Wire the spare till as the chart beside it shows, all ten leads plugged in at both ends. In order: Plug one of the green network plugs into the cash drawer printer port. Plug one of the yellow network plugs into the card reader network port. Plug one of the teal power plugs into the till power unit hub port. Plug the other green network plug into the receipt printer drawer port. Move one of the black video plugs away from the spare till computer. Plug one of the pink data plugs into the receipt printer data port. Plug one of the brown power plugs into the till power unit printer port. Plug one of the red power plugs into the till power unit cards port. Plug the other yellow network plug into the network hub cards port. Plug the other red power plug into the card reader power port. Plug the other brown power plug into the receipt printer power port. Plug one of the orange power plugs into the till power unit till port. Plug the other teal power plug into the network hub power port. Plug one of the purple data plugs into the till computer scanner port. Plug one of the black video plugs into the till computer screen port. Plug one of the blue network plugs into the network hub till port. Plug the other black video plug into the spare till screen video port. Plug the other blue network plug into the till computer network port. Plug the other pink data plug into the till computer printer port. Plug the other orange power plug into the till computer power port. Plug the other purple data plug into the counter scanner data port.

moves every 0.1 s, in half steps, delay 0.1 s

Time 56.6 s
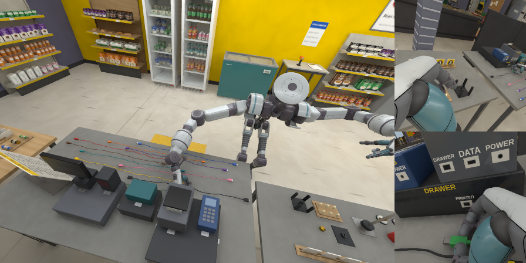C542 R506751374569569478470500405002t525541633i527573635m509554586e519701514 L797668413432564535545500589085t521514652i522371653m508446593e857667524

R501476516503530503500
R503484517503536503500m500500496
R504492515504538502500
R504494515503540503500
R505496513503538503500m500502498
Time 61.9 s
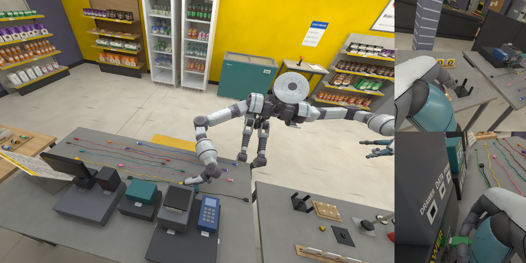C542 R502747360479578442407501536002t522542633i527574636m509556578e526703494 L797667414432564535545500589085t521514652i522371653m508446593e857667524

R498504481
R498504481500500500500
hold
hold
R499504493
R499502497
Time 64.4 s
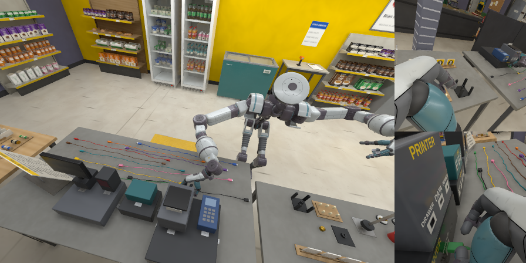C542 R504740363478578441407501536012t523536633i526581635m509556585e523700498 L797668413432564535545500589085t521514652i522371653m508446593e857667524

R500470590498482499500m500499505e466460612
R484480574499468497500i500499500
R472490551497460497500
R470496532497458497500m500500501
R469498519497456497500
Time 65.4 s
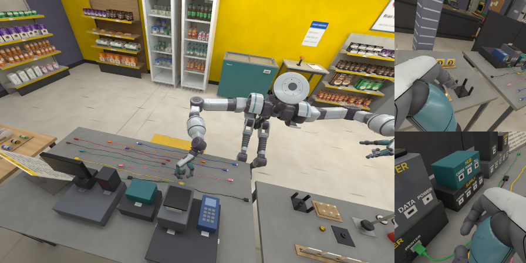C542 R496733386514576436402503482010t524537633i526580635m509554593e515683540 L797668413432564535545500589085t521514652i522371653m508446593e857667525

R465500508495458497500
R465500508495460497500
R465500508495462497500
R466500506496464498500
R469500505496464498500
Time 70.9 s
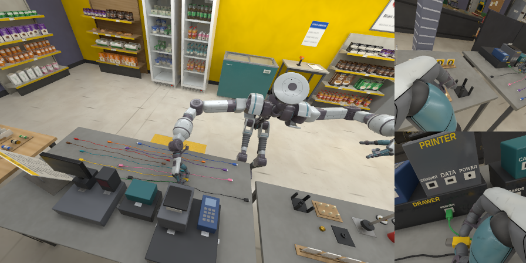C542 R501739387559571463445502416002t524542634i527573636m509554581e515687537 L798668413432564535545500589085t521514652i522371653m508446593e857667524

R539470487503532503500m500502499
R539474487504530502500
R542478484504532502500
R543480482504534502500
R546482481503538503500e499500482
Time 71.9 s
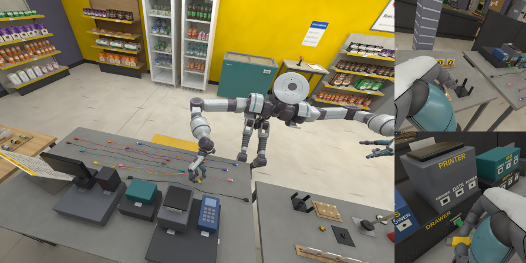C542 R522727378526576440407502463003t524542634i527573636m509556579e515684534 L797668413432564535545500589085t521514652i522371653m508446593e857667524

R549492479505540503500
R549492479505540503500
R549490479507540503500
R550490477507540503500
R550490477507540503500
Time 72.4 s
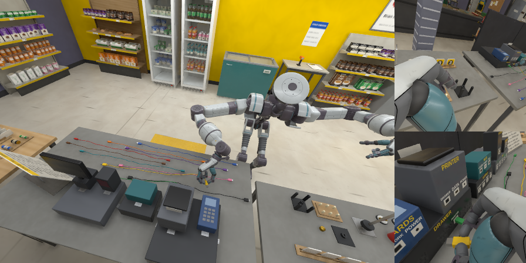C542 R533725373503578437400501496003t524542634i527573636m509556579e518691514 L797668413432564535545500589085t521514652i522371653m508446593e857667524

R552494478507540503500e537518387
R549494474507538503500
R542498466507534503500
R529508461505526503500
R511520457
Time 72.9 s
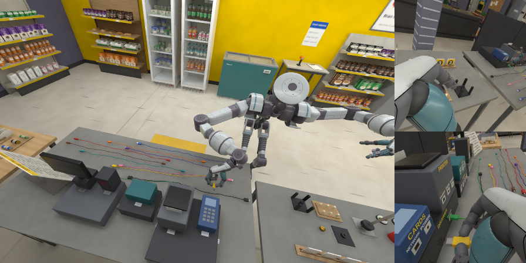C542 R544722366482580442404499528003t524542634i527573636m509556579e526696488 L797668413432564535545500589085t521514652i522371653m508446593e857667524

R498520457504506502500
R493512464
R496504476
R499500488
Re501494498
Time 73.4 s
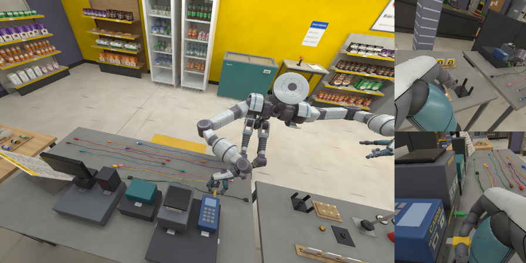C542 R544725357477581446406497535003t524542634i527573636m509556579e533699476 L797668413432564535545500589085t521514652i522371653m508446593e857667524

hold
hold
hold
hold
hold
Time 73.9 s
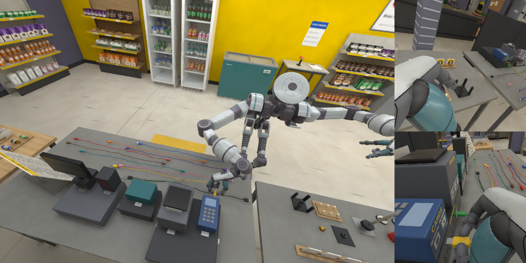C542 R544725357477581445406497535003t524542634i527573636m509556579e533698477 L797668413432564535545500589085t521514652i522371653m508446593e857667524

R499500497495502497500
R498500495490504498500
R498500490
R498500486
R499500484498500499500
R499502484
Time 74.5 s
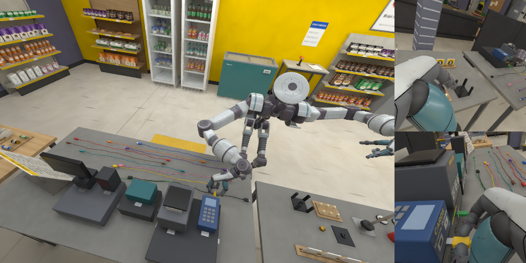C542 R544725355477578442407500537003t524542634i527573636m509556579e533699476 L797668413432564535545500589085t521514652i522371653m508446593e857667524

R497500488
R498500490
hold
R499500497
hold
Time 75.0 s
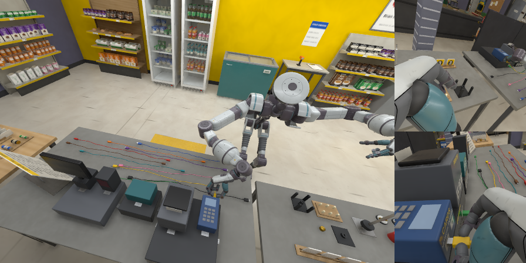C542 R543725352477578442407500536003t524542634i527573636m509556579e534699474 L797668413432564535545500589085t521514652i522371653m508446593e857667524

hold
R498500495
R498500490
R499500488
R500500487
R500500487
R498502486
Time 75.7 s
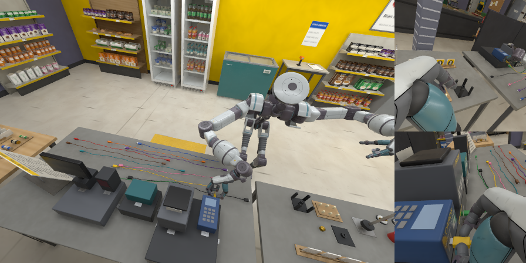C542 R543725350477578442407500537002t523542633i527573636m509556579e535699473 L797667413432564535545500589085t521514652i522371653m508446593e857667524

R499504484e505492489
R498504481
R498504481
R498504481
hold
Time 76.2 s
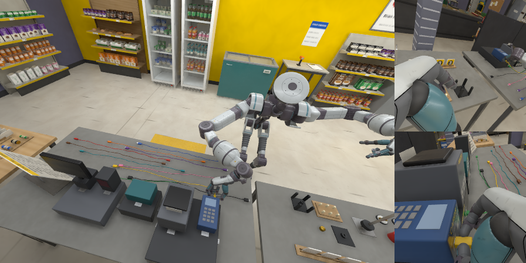C542 R543725349477578442407500537002t521542632i527574636m509556579e536698472 L798667414432564535545500589085t521514652i522371653m508446593e857667524

hold
R498504490
R499504497
R499502502
R500502504
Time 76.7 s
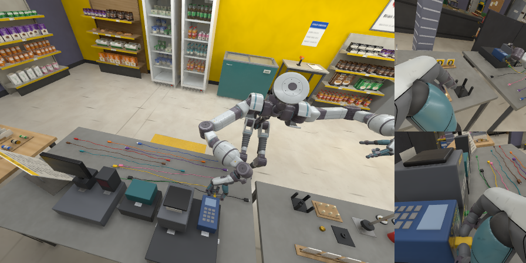C542 R543725349477578441407500537002t521542633i527574636m509556579e535698472 L798667413432564535545500589085t521514652i522371653m508446593e857667524

hold
hold
hold
R502502501t503512494i502488493
R504502502t499500500i500499500
Rt500499500i500501500
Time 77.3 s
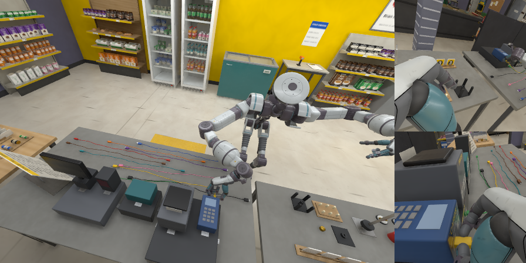C542 R543725349477578442407500536002t522542633i527573636m509556579e535698472 L798668413432564535545500589085t521514652i522371653m508446593e857667524

hold
Rt500499500i500501500
R502498501t500499500
R502486501t500495500i500505499m500500501
R502472505t501495500i499506499m500499506
R508458521t502497500i499505498m500500507
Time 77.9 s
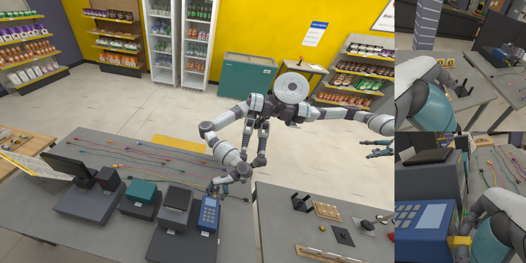C542 R543724349477578442407500536007t521539633i527577637m509556579e535698472 L797668413432564535545500589085t521514652i522371653m508446593e857667524

R512454541t502500500i500501499m500500507e482478520
R515454568i500499500m500500507
R511460591502498501500m500499506
R493470602501488498500e451482592
R470478599499478497500i500499500m500499502e441474625
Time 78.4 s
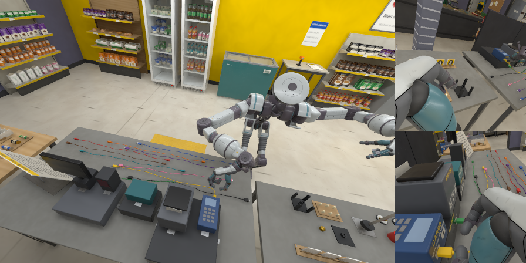C542 R547713364478578441406500535010t524537633i526580635m509555591e528694485 L798668413432564535545500589085t521514652i522371653m508446593e857667524

R447488581499468497500
R438498562499462497500m500500501
R432502548499460497500
R432504543497458497500
R430502543495458497500
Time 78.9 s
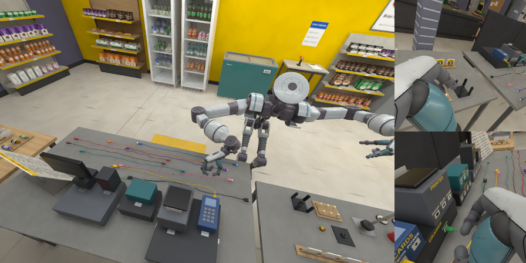C542 R534711381497577437400501507010t524537633i526580635m509554593e516687520 L797668413432564535545500589085t521514652i522371653m508446593e857667525

R429502544495458497500
R430502543496458498500
R431500541495458496500
R431502541495460496500
R430502543495460496500
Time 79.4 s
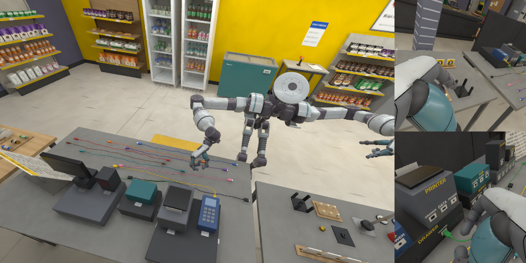C542 R520711390519576437403502474010t524537633i526580635m509555593e515678544 L797668413432564535545500589085t521514652i522371653m508446593e857667525

R428504542495458497500
R429502540495460497500
R432502537495462497500e506488536
R437500532496464498500
R439500532496466498500
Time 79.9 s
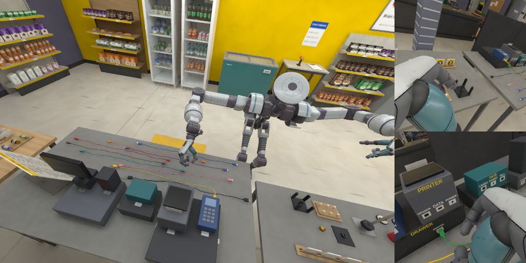C542 R505712401541573446418503443010t524537633i526580635m509555593e517671560 L797668413432564535545500589085t521514652i522371653m508446593e857667524

R439502532496466498500
R438502533495466497500
R436502534496462498500
R434504533496460498500
R436510534497460497500
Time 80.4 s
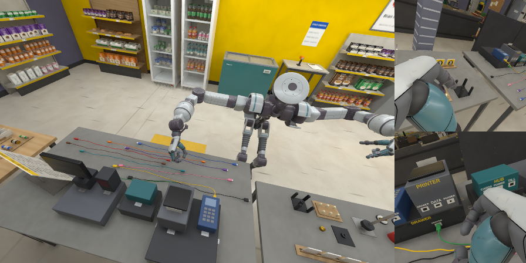C542 R490712410556572458439502421010t524537633i526580635m509555593e517672559 L797668413432564535545500589085t521514652i522371653m508446593e857667524

R442526531497462497500
R454548527496466498500
R472570518498474499500
R491582509500486500500
R504584500
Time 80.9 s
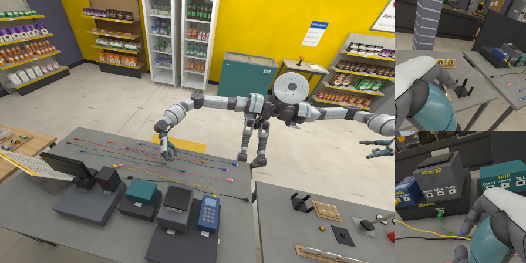C542 R478723418568569476467499406010t524537633i526580635m509555593e515679545 L797668413432564535545500589085t521514652i522371653m508446593e857667524

R512584497
R513576495500500500500
R511562496
R505544498
R504522500
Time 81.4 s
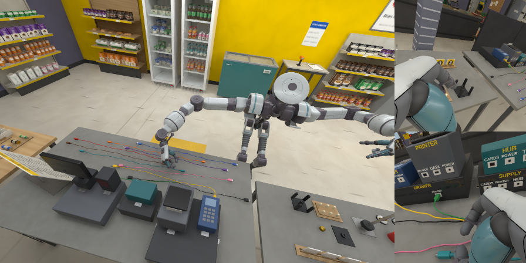C542 R480740417568569476468499405010t524537633i526580635m509555593e515683543 L797668413432564535545500589085t521514652i522371653m508446593e857667524

R502506501
hold
hold
R516510494
R534518489500498500500
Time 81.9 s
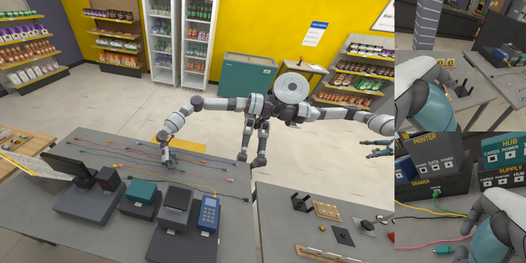C542 R480743417568570476468499405010t524537633i526580635m509555593e515683543 L798668413432564535545500589085t521514652i522371653m508446593e857667524

R551526484
R552526482500498500500
R543526487
R528524491
R514518498
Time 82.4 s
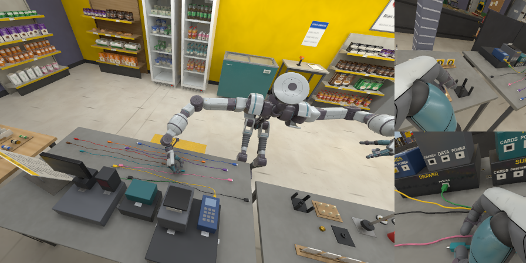C542 R491749414568570478469500405010t524537633i526580635m509555593e515684544 L798668413432564535545500589085t521514652i522371653m508446593e857667524

R509514504
R504514506
R502514505
R499510502
hold
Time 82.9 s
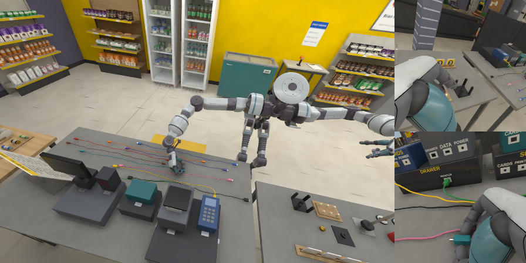C542 R493753414568570477469499405010t524537633i526580635m509555593e515684545 L798668413432564535545500589085t521514652i522371653m508446593e857667524

hold
hold
Rt500502500i500496500
Rt501504500i501495500
Ri501495500
Rt500503500i500495500
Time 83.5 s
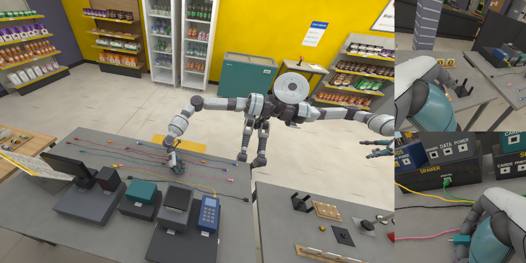C542 R493753414568570477469499405005t524539633i527576635m508555593e515684545 L798668413432564535545500589085t521514652i522371653m508446593e857667524

Rt500502500i500495500
Rt500503500i501495500
Rt500503499i501495498
Rt502513494i503486493m500500497
Rt503522488i504479487m500499496
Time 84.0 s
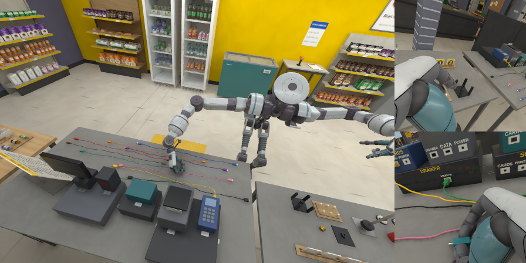C542 R493753414568570477469499405002t524541634i527572636m508555593e515684545 L798668413432564535545500589085t521514652i522371653m508446593e857667524

Rt503524486i504477485
R500494500t503524486m500500496
R499476497501502498500m500500496
R491462485503510499500t503525486i504477485m500500496
R477458468502522501500m501500496
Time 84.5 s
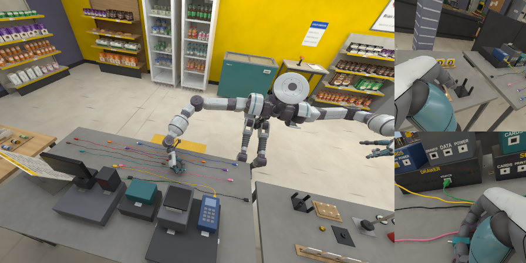C542 R493750414568570477468499405000t525543633i528570635m508554586e515683546 L797668413432564535545500589085t521514652i522371653m508446593e857667524

R468466450504530502500
R461474440505536503500m500500496e498494486
R460480438505540504500
R456480442505544504500m500500497
R456482453503544503500
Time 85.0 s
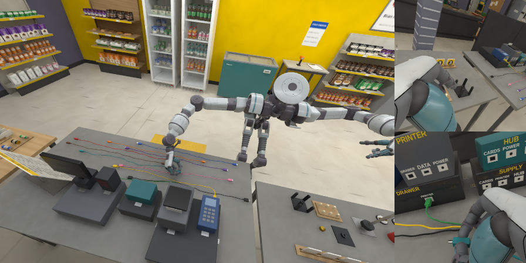C542 R485744402560571464446502416000t525543634i527570636m509554581e515682543 L797668413432564535545500589085t521514652i522371653m508446593e857667524

R455486464502542505500m500501498
R454488470504542506500
R455490477504542506500
R453490483505542504500
R452492489505542504500
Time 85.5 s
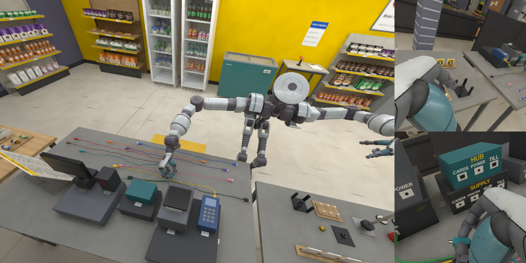C542 R472740393542574448420503441000t525543634i527570636m509555579e515681541 L797668413432564535545500589085t521514652i522371653m508446593e857667524

R452494494505542504500
R451496497504542506500
R451494497504542506500
R451494497504542506500
R451494497505542504500
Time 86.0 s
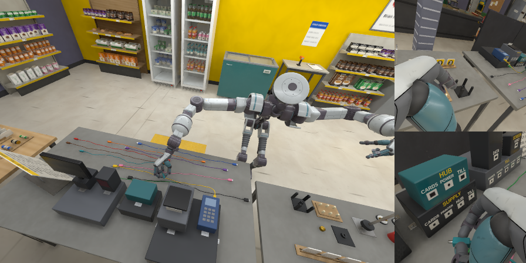C542 R458738391517577439403502476000t525543634i527570636m509555579e515682537 L797668413432564535545500589085t521514652i522371653m508446593e857667524

R451496497505542504500
R449494496505542504500e501504454
R452496495505542504500e503504451
R451496493505542504500e505506445
R453504492506542505500
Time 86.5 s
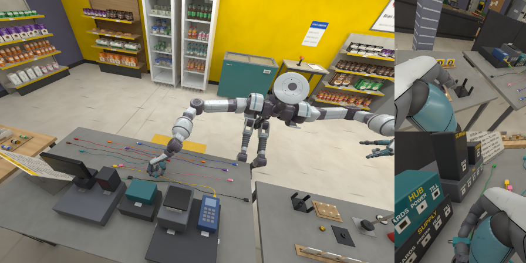C542 R445737390494579439401501511000t525543634i527570636m509555579e515683526 L797668413432564535545500589085t521514652i522371653m508446593e857667524

R456512486506538505500
R464532479505528504500
R474544470503518503500
R484550468
R493540468
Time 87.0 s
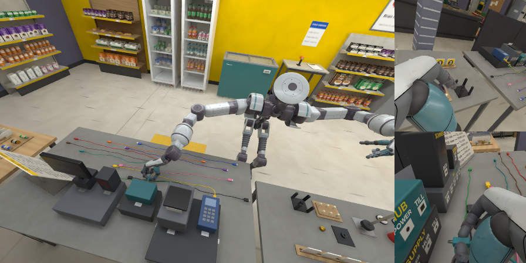C542 R435742386479580445406498533000t525543634i527570636m509555579e518687512 L797668413432564535545500589085t521514652i522371653m508446593e857667524

R494522471
R496508476
R497502488
hold
hold
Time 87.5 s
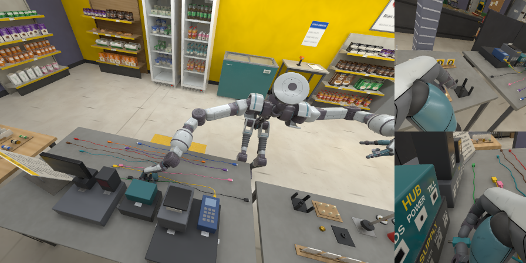C542 R434748380478581445406497534000t525543634i527570636m509555579e520691503 L797668413432564535545500589085t521514652i522371653m508446593e857667524

hold
hold
R499500493498502499500
R495500487498504499500
R495502482
R498502481
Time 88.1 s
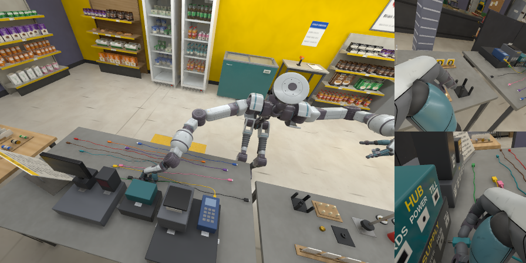C542 R433748379477580445407498536000t525543634i527570636m509555579e521691502 L797668413432564535545500589085t521514652i522371653m508446593e857667524

R499500484
R497498488
hold
hold
hold
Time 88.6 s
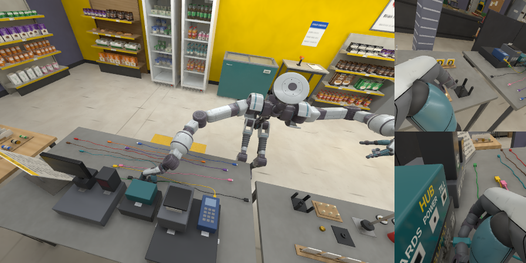C542 R432748376477580445407498536000t524543634i527570636m509555579e522692498 L798668413432564535545500589085t521514652i522371653m508446593e857667524

hold
R498502495
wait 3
R497502497
Re501494494
hold
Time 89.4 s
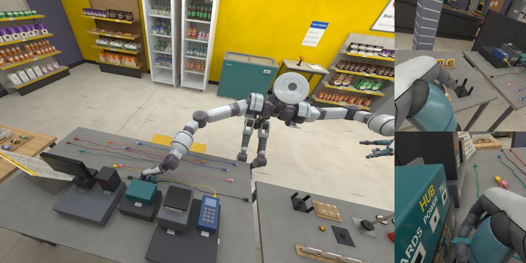C542 R432748376477580445407498536000t524543634i527570636m509555579e522692497 L798668413432564535545500589085t521514652i522371653m508446593e857667524

hold
hold
R498500495
R501498494
R500498491
R499500488
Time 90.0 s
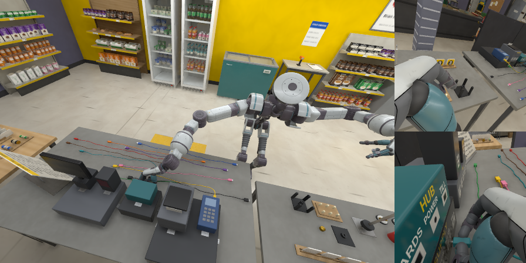C542 R432748376477580445407498536000t524543634i527570636m509555579e522691497 L798668413432564535545500589085t521514652i522371653m508446593e857667524

R500500487
R499502484
R499502484
R497502483
R498504481
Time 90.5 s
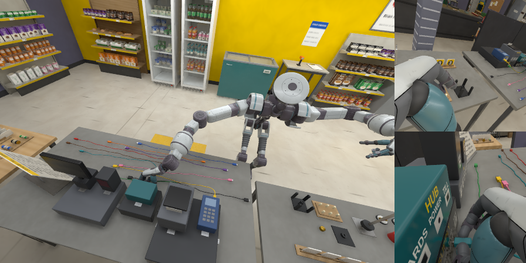C542 R432747374477580445407498536000t522543633i527571636m509555579e523692495 L798667414432564535545500589085t521514652i522371653m508446593e857667524

R498504481
R499506482
hold
R501504494
R501504498
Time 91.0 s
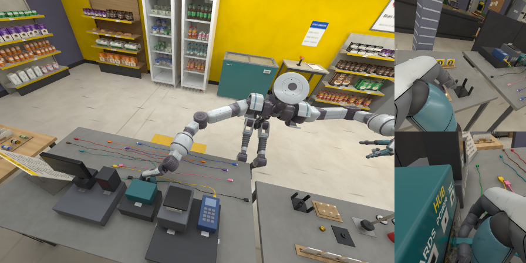C542 R432747373477580445407498536000t520544632i527571636m509555579e523692494 L798668413432564535545500589085t521514652i522371653m508446593e857667524

R501502503
R500502504
hold
R501502503
hold
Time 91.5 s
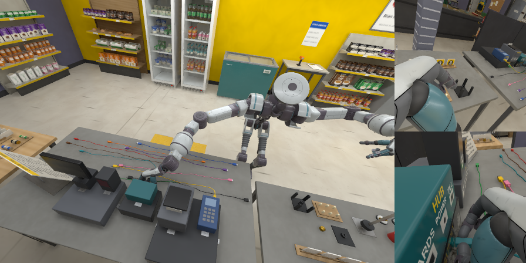C542 R432747373477580445407498536000t521543633i528570636m509555579e523692494 L798668413432564535545500589085t521514652i522371653m508446593e857667524

hold
hold
R501502503t503513494i502487493
R504502502t500501500i500499500
Rt500499500i500501500
hold
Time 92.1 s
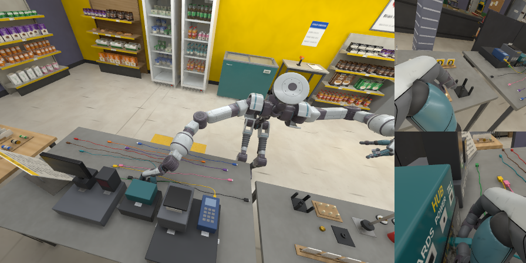C542 R432747373477580445407498536000t522543633i527571637m509555579e523692495 L797668413432564535545500589085t521514652i522371653m508446593e857667524

Rt500499499i500501499
R502498501t500499500
R501486503t500495500i500505499m500500501
R503472508t501495500i499507499m500499506
R507456523t502497500m500500507
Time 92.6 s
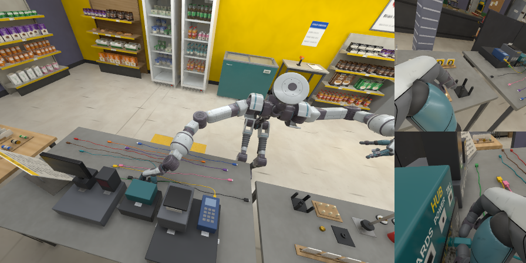C542 R433746374477580445407498536006t522539633i527575636m509555579e523691495 L797668413432564535545500589085t521514652i522371653m508446593e857667524

R511450543t502500500i499501500m500500507
R516452571m500500507e472468590
R520458595501498498500t501501500m500500506e470466614
R531458605499490497500m500500505e472464632
R545456598497480497500
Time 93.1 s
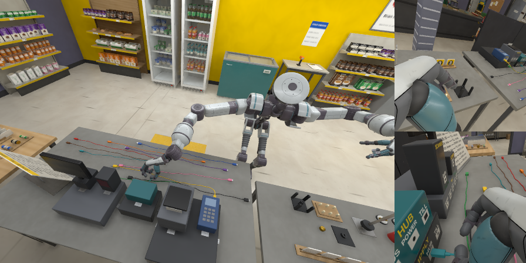C542 R437735389476580445407497536008t524538633i526578636m509555591e517685513 L797668413432564535545500589085t521514652i522371653m508446593e857667524

R556452583498470495500
R566454568496462494500
R568454558496458494500
R570454554496456494500
R568454553497456492500
